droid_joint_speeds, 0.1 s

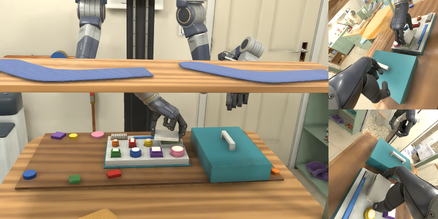R joints 2 42 -43 69 53 -74 -45, 494 71 80, 0 -1 -100, 13 99 -1, 78, tips 15 0 124, 23 93 125, 7 93 125, -11 43 56, -22 41 51. L joints 45 25 -17 101 41 -102 -46, 455 310 151, 0 0 -100, -82 58 0, 11, tips 18 -28 107, 17 -66 108, 6 -44 74, -10 -40 66, -21 -39 60. Torso joints 689. Base. Camera 1468 -67 541, -93 12 -35, 11 99 4

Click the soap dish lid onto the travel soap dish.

[-0.19, 0.15, 0.02, -0.37, 0.25, 0.01, -0.43, 0.35, 0.000, -0.015, 0.003, 0.000, 0.000, 0.000, 0.000, 0.000, 0.000, 0.000, 0.000, 0.000, 0.000, 0.000, 0.000, 0.00, 0.00, 0.00, 0.00, 0.00, 0.00, 0.00, 0.88, 0.000, 0.000, 0.000, 0.000, 0.000, 0.000, 0.000, 0.000, 0.000, 0.000, 0.000, 0.000, 0.000, 0.000, 0.000, 0.000, 0.000, 0.000, 0.00]
